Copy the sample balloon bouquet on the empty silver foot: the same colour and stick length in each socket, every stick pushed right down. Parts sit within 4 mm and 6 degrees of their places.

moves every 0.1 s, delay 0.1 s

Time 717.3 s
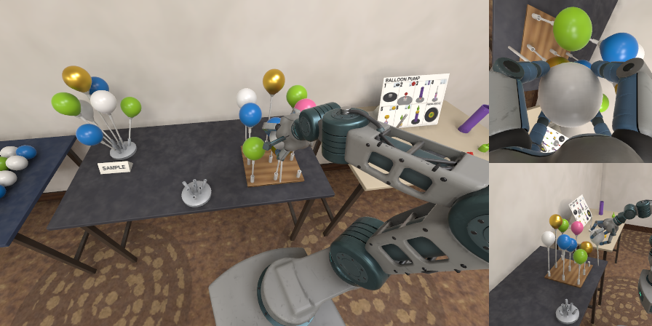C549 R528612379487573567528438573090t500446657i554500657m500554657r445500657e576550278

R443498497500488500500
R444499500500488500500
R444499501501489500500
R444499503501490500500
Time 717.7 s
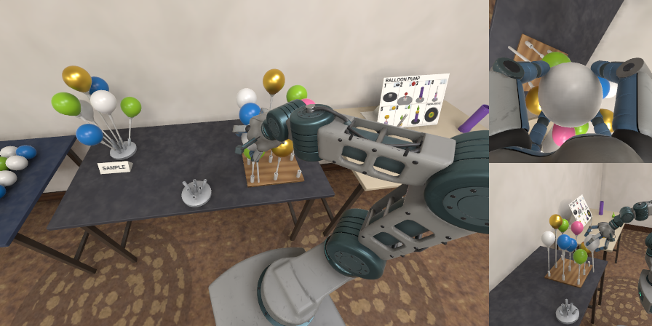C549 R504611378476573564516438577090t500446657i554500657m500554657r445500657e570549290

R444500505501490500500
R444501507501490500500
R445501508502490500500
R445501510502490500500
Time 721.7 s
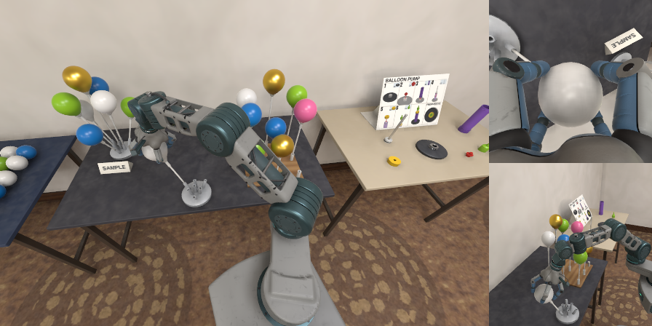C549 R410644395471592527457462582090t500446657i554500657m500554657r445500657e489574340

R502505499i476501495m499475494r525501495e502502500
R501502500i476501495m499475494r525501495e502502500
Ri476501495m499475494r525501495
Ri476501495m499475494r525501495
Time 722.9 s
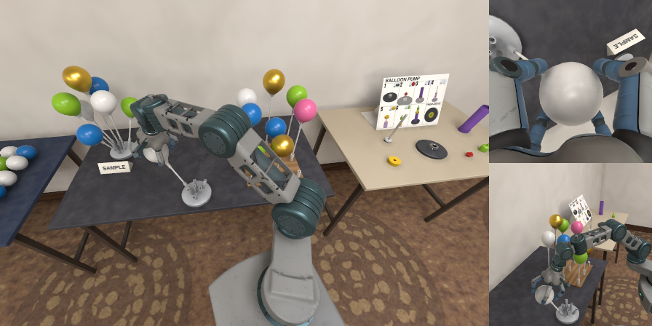C549 R410645395471592527457462582103t500438657i561500657m500561657r439500657e490574340

hold
R500499500
R502492498
R504483496
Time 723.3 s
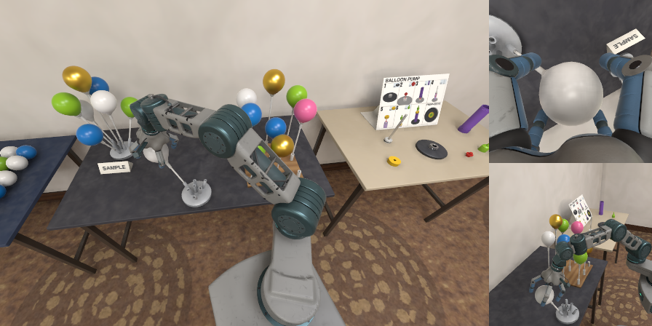C549 R410644395471592527457462582120t500430657i569500657m500569657r430500657e490574340

R508472492
R512466490501501501500
R521469489504503505500
R529477490508504510500
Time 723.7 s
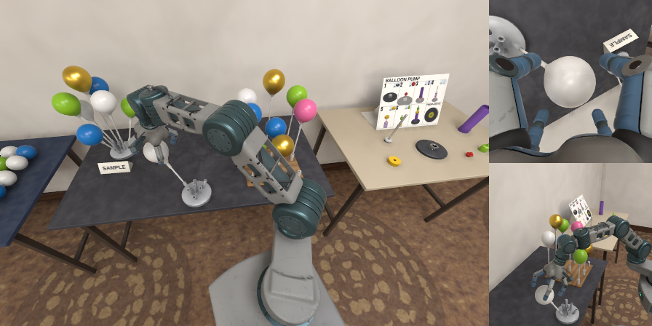C549 R414632391470591528458460582120t500430657i569500657m500569657r430500657e498567335

R536485491510506512500
R539490491510507513500
R543494491509508512500
R549495491507509510500
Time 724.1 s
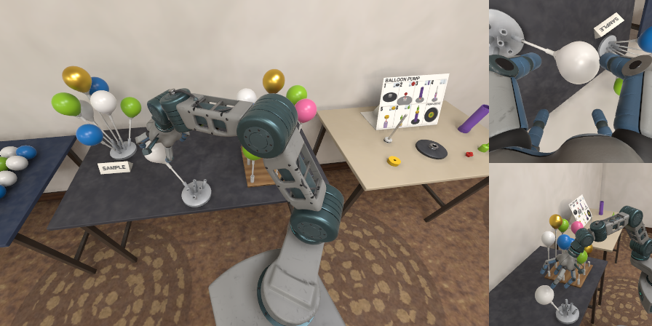C549 R429626388458579544474443578120t500430657i569500657m500570657r430500657e520558323

R552495490505510508500
R552496491503511506500
R551497491500511504500
R551497492499512502500
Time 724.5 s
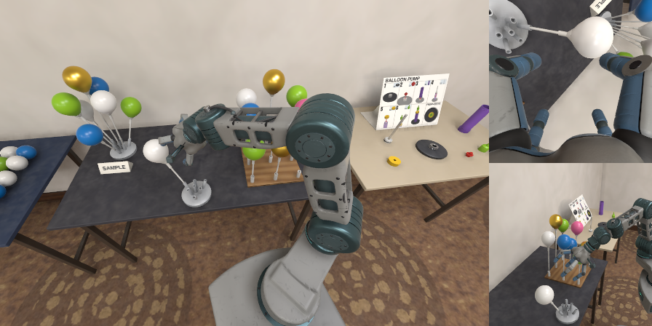C549 R451624384456571556493435576120t500430657i569500657m500570657r430500657e538552312

R551498492498513502500
R551499492497514502500e529496477
R551499492497515501500
R551499493497516501500
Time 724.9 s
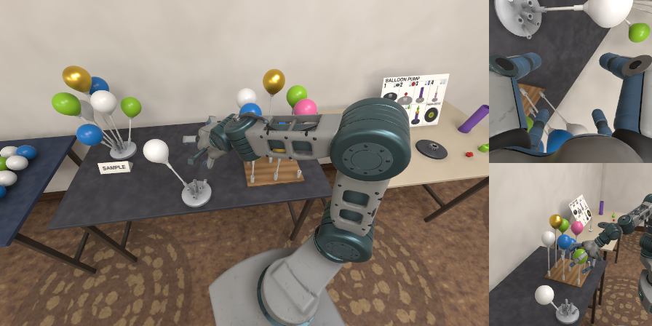C549 R473623381465571562510438577120t500430657i569500657m500570657r430500657e551550303

R549501494497517501500
R548503495497518502500
R545503497498518502500
R542505500499518502500e512499494
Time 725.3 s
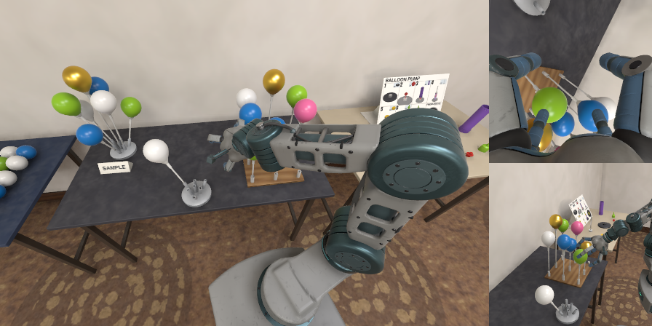C549 R494623379478572566532441574120t500430657i569500657m500570657r430500657e560549296

R536508503500517502500e508499501
R529510506501514502500e502500503
R520512510501511501500
R513514512500508501500
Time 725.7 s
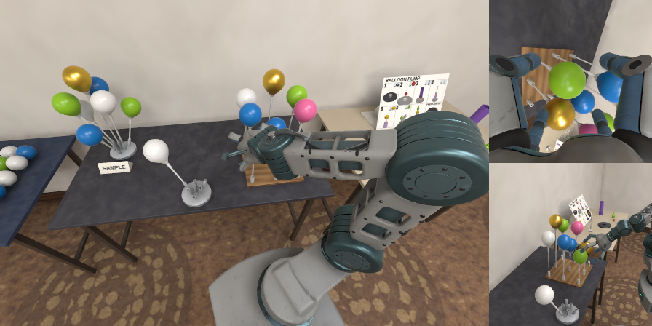C549 R509627380491571570549442565120t500430657i569500657m500570657r430500657e561549296

R506514512500505500500
R503511510
R500506505
hold
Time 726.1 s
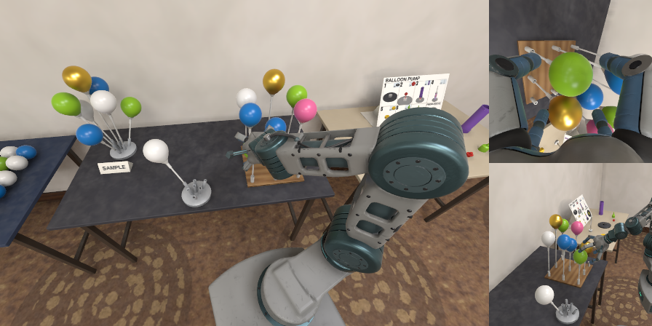C549 R511632385495571571553442562120t500430657i569500657m500570657r430500657e558549299

hold
hold
hold
R499509510
R498518519
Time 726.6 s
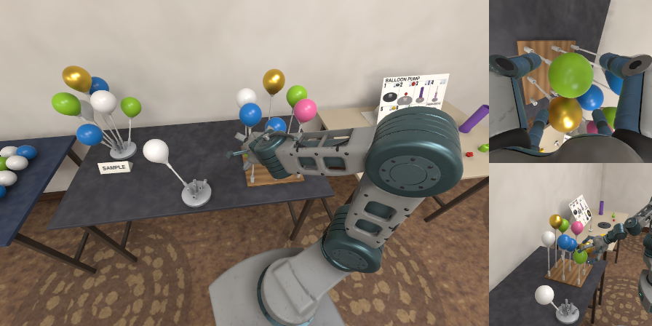C549 R511632385495571571553442562120t500430657i569500657m500570657r430500657e556549300

R497523524
R498521522t500506500i494500500m500494500r506500500
R499517516i489500500m500489500r511500500
R499512511t500506500i495500500
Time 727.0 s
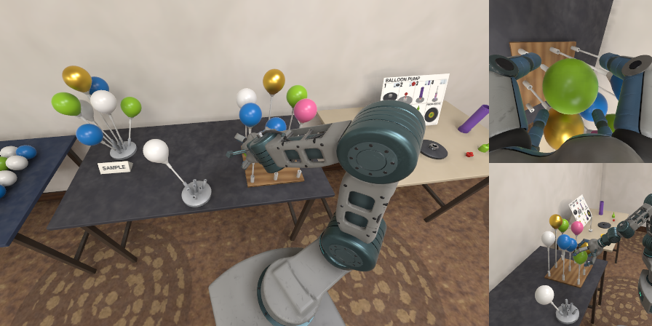C549 R510641395495571570553442562115t500433657i567500657m500567657r433500657e548551308

R500506506t500506500i495500500m500495500r505500500
Rt500503500i497500500m500498500r502500500
Rt500508500i488500499m500490499r510500499
Rt500503500i496500500m500495500r505500500
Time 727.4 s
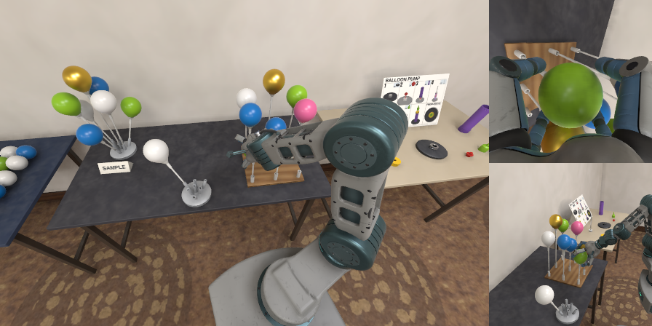C549 R510644397495571571553442562101t500439657i560500657m500560657r440500657e547552310

Rt500505500i496500500r504500500
Rt500504500i499500500r501500500
Rt500507500i489500499m500490499r510500499
Rt500512499i480500497m500479497r520500497
R500499500t500516498i473500495m500473495r527500495
R499492500
R499485500i475500495
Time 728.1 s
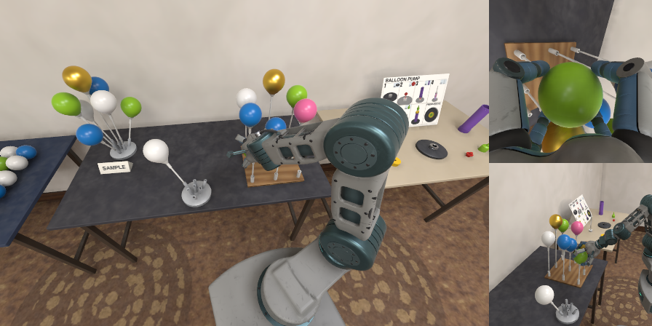C549 R510643397495571571553442562090t500445657i554500657m500554657r446500657e548552309

R500477500
R500473500
R500473500
R500477500
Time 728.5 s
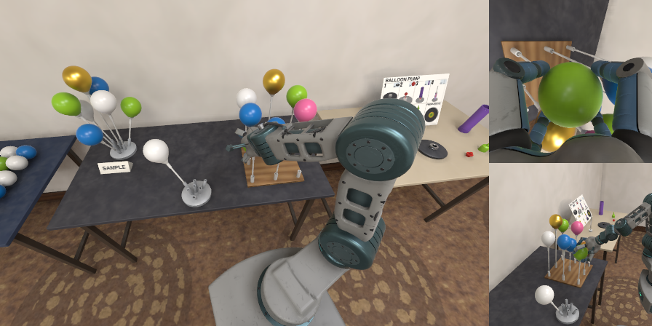C549 R510633397495571571553442562090t500445657i554500657m500554657r446500657e553550305

R500486501
hold
hold
hold
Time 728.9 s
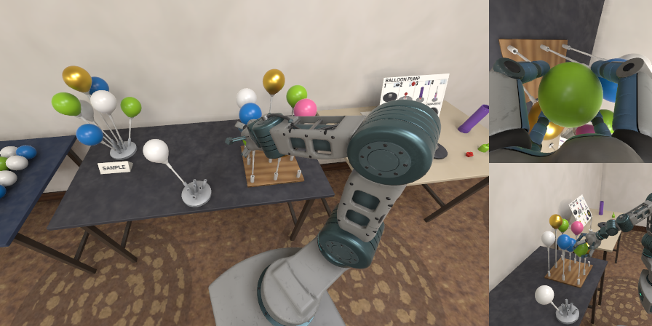C549 R510629397495571570553442562090t500445657i554500657m500554657r446500657e554550304

R499490498500500501500
R496481495500499502500
R487478490499499506500
R477481488497498510500
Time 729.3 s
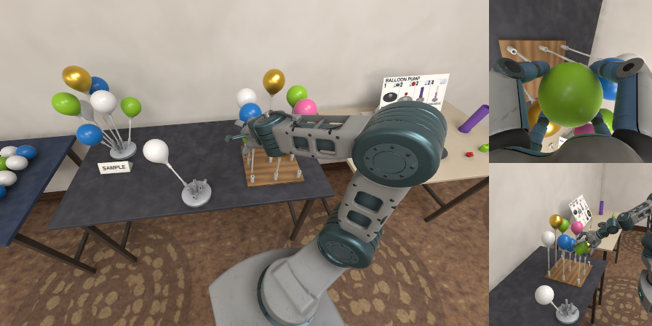C549 R509623395493571570554443562090t500445657i554500657m500554657r446500657e557549302

R465485494497499513500
R458488503497502514500
R454493510496505513500
R456496512495507512500
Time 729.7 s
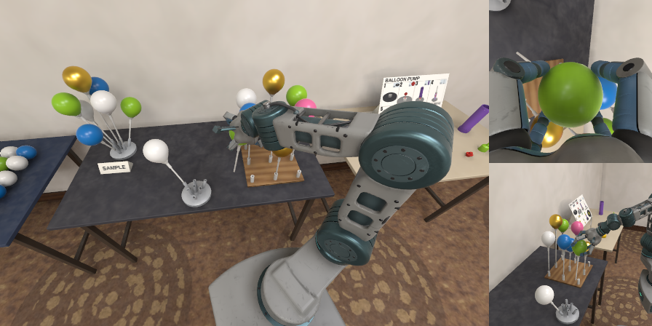C549 R493617394481571567564457564090t500445657i554500657m500554657r446500657e553549305

R463500513493509509500
R472504515490510507500
R483508518488509504500
R492511519487508502500
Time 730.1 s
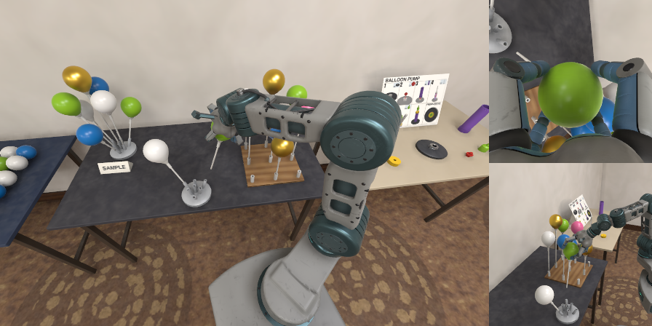C549 R479618400480577561577474558090t500445657i554500657m500554657r446500657e541551315

R497516518487506500500
R499520516488505499500
R498522510491503499500
R497521504495502500500
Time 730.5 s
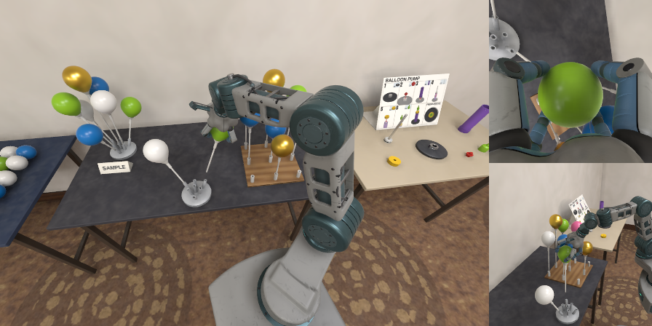C549 R478626407486587547582484555090t500446657i554500657m500554657r446500657e534555325

R496518499
R496513497e497506502
R498507498500500500500
hold
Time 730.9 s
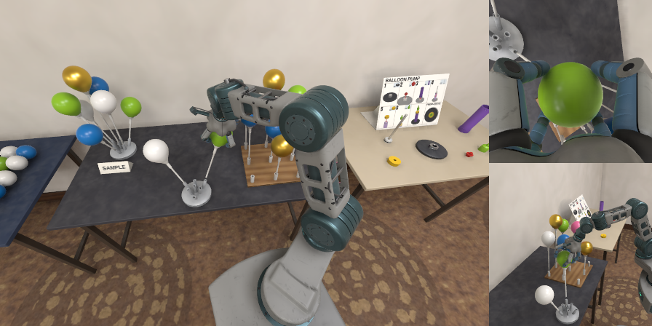C549 R476633406486589544583485555090t500446657i554500657m500554657r446500657e532556326

hold
R498502500t500515497i475501495r525501495
R498505499
R497506499499500500500i475501495r525501495
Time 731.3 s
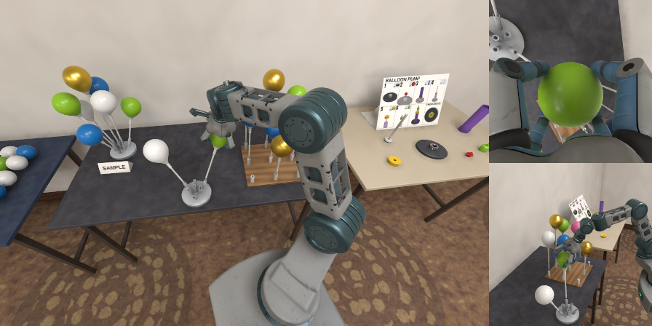C549 R476634406486589544583486555090t500446657i554500657m500554657r446500657e531557327

R498506498i475501495r525501495
R498507498i475501495r525501495
R497508497i475501495r525501495
R496511497i475501495r525501495
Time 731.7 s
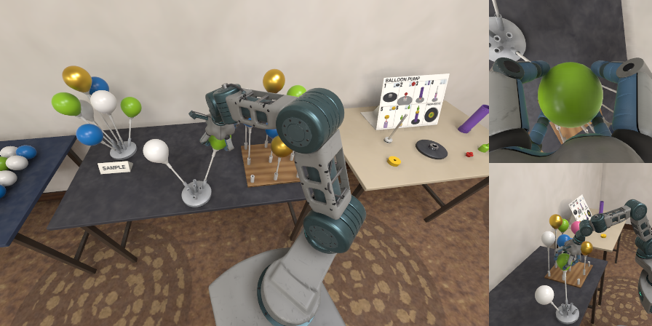C549 R475637405486589544583486555090t500446657i554500657m500554657r446500657e530558327

R494514496i475502495r525502495
R494515495i475502495r525502495
R494514495i475502495r525502495
R496512496i475502495r525502495
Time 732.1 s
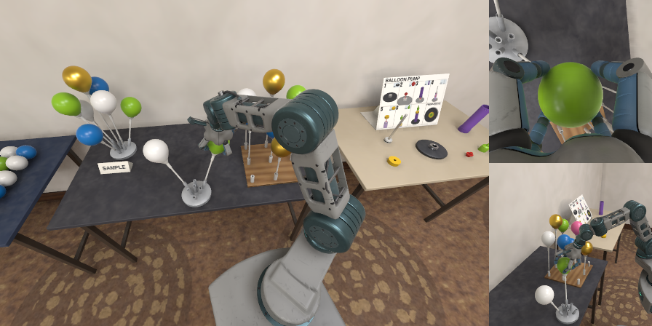C549 R473642404486589544583486555090t500446657i554500657m500554657r446500657e528559328

R497509498i475502495r525502495
R498504499i475502495r525502495
R499501499i475502495r525502495
Ri475502495r525502495
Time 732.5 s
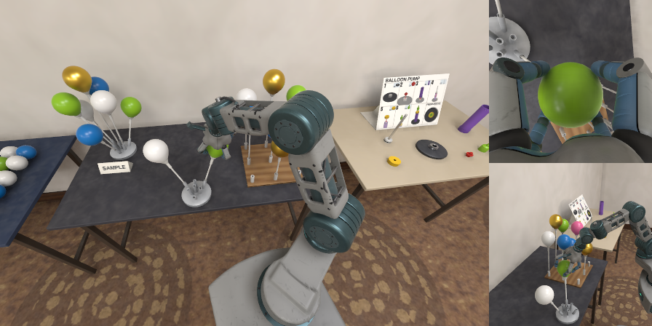C549 R471645403486589544583486554089t500446657i554500657m500554657r446500657e527559328

Ri475502495r525502495
Rt500511499i481501497m499480497r519501497
Rt500504499i494501499m500493499r506501499
R499500500t500499500i501500500m500501500r499500500
Rt500497500i503500500m500503500r497500500
Rt500495500i505500500m500505500r495500500
Rt500485500i515500500m500515500r485500500
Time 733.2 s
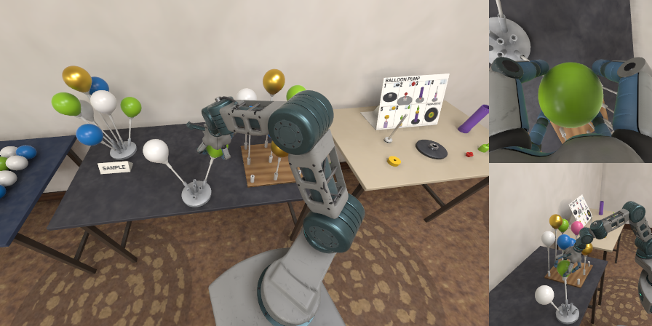C549 R471645403486589544582486555096t500442657i558500657m500558657r443500657e527559328

Rt500487500i513500500m500513500r487500500
R501499500t500492500i509500500m500509500r491500500
hold
R501499499
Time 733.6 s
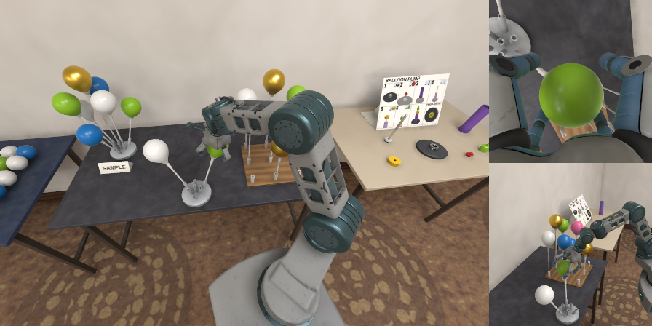C549 R471645403486589544583486555120t500430657i569500657m500569658r431500657e527559328

R502492497
R503483493
R506473487
R508467484501500500500
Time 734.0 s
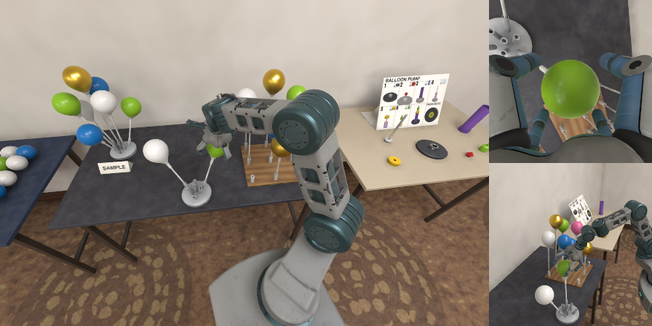C549 R473638400486589544582486555120t500430657i569500657m500569658r431500657e531557325

R512466486506497501500
R516470488512493501500
R520475491515491500500
R521478494515490499500
